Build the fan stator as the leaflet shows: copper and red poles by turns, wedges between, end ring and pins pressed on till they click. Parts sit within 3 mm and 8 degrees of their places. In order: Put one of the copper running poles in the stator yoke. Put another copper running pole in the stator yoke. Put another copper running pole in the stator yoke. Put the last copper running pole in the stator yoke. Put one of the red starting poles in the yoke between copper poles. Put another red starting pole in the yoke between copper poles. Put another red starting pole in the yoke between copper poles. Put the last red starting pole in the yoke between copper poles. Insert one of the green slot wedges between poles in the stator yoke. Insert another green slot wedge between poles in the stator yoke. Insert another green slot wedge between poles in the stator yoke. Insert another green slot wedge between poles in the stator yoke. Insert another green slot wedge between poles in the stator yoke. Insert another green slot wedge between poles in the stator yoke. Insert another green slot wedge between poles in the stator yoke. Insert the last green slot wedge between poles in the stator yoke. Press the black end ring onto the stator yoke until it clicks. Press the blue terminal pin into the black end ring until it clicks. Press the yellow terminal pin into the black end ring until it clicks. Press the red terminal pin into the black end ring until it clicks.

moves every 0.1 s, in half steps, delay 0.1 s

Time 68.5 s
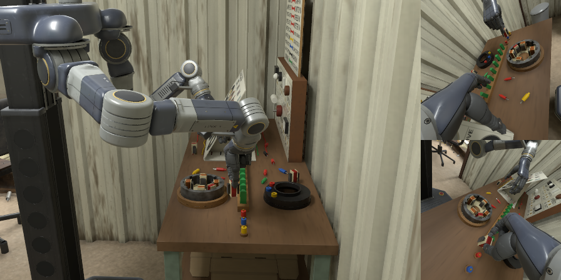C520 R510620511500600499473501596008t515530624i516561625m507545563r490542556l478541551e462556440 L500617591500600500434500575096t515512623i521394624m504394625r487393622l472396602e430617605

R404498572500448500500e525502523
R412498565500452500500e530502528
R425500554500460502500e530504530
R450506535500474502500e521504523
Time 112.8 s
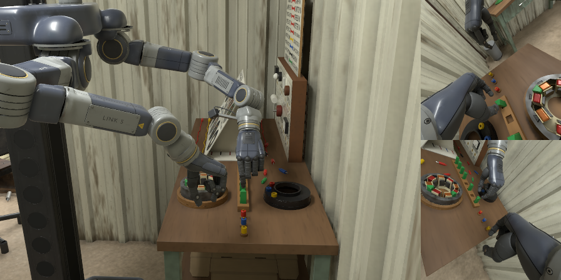C520 R498618475500600500585500553013t515527624i515567626m506543574r490540566l479539560e414540422 L523626518500600500505500600011t515471624i515435625m506456574r490460566l479461560e493561612

hold
L500500502
hold
hold
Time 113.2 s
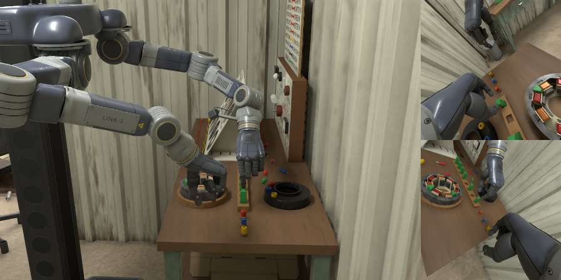C520 R498618476500600500585500553013t515527624i515567626m506543574r490540566l479539560e414540422 L523626518500600500505500600011t515471624i515435625m506456574r490460566l479461560e493561612

hold
L498506504
L498514504
L500522504
L498524502502502500500
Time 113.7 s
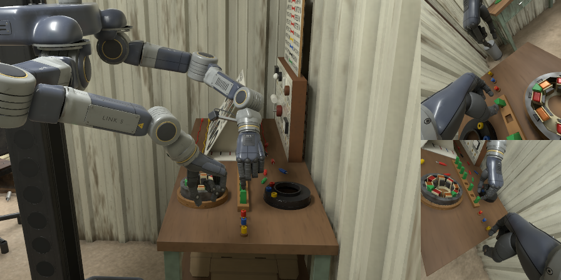C520 R497618476500600500585500553013t515527624i515567626m506543574r490540566l479539560e414540422 L523627518500600500505500600011t515471624i515435625m506456574r490460566l479461560e493562612

L498520502
L498514502500500500500
L498508502
hold
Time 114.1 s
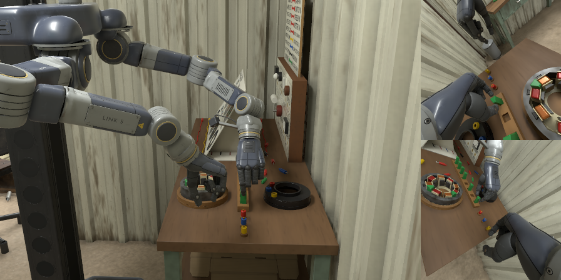C520 R498618475500600500585500553013t515527624i515567626m506543574r490540566l479539560e414540422 L523632518500600500506500600011t515471624i515435625m506456574r490460566l479461560e492565611

hold
L498498502
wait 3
L498496502
hold
hold
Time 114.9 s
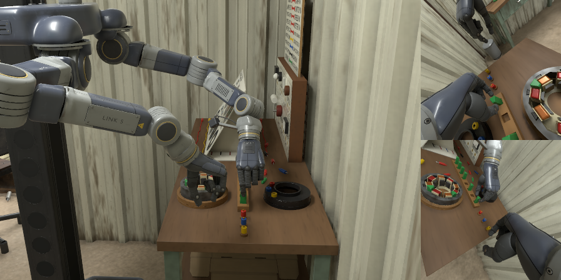C520 R498618476500600500585500553013t515527624i515567626m506543574r490540566l479539560e414540422 L523632518500600500505500600011t515471624i515435625m506456574r490460566l479461560e492565611

hold
Lt500496500i500504500
hold
Lt500496500i500504500
Lt500496500i500504500
Lt500496500i501504500
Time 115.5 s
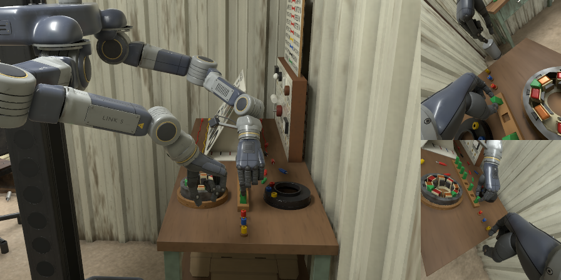C520 R498618476500600500585500553013t515527624i515567626m506543574r490540566l479539560e414540422 L523632518500600500505500600005t515468624i515438625m506456574r490460566l479461560e492565611

Lt500500499i500501500
Lt500496498i500505498m500500499r500500499l500500499
Lt501492497i501508497m500500497r500500497l501500497
hold
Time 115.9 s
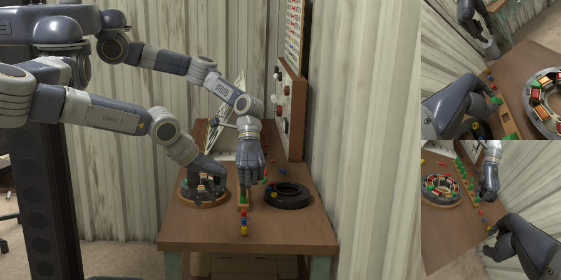C520 R498618476500600500585500553013t515527624i515567626m506543574r490540566l479539560e414540422 L523632518500600500505500600003t515467624i516440625m506456574r490460565l479461559e492565611

Lm500500497r500500497l501499497
Lm500500497r500500497l501500498
Lm500500497l500500498
L498490502m500500497r500500497l500500498
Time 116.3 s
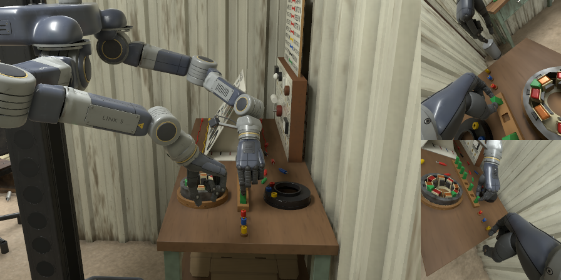C520 R498618476500600500585500553013t515527624i515567626m506543574r490540566l479539560e414540422 L523632518500600500505500600003t515466624i516441625m506456569r490460561l479461555e492565611

L498472502e504480504
L484446505500504500500m500500497r500499497l500499498e507466514
L461422510500512500500e506456528
L427422516500524500500m500500497r500499498l500499498e502464534
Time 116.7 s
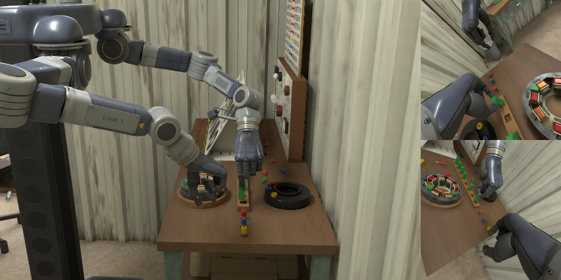C520 R498618475500600500585500553013t515527624i515567626m506543574r490540566l479539560e414540422 L521624519500600500508500600003t515466624i516441625m506456566r490459559l479460553e493561613

L395444524500534500500e496480538
L381472527500540500500m500499497r500499498l500499499e494490534
L383492525500540500500e494500526
L409508519500530502500e495510512
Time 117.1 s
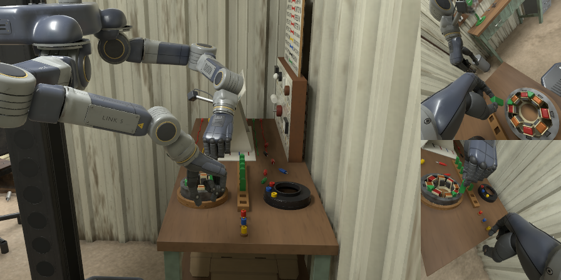C520 R497618476500600500585500553013t515527624i515567626m506543574r490540566l479539560e414540422 L496614524501600500536500593003t515466624i516441625m506455563r490458556l478459551e492555622

L447520511500518502500r499498499
L476520507
hold
L498502502
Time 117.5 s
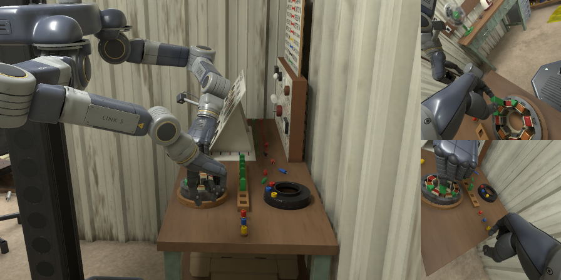C520 R498618476500600500585500553013t515527624i515567626m506543574r490540566l479539560e414540422 L489617526500600500543500590003t515466624i516441625m506455562r490457556l478458551e492557624

hold
hold
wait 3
L498504500500498500500
L496510500500496502500
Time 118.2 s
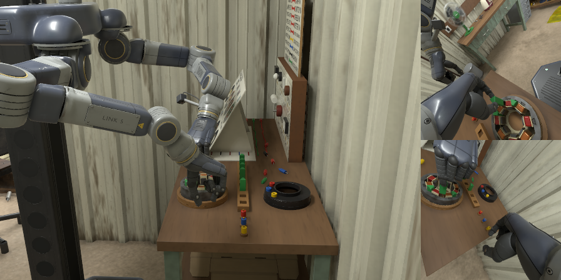C520 R498618476500600500585500553013t515527624i515567626m506543574r490540566l479539560e414540422 L489618525500600500543500590003t515466624i516441625m506455562r489457556l478458551e492558623

L496510500
L498510502
L500508504
L500508506
